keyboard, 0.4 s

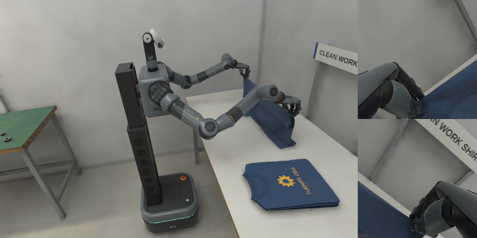R 549 624 1022, 29 96 4, 94 -29 15, 0, tips 16 37 125, 24 52 125, 6 53 125, -13 48 121. L 465 621 1616, 30 95 4, -95 30 -13, 0, tips 16 -36 124, 24 -52 125, 6 -53 126, -13 -48 121. Base. Camera 1655, -5 51 86, 99 11 0

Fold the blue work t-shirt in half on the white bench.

R> d25 r12 w4 l2 L> d25 r11 w3 l2 x1
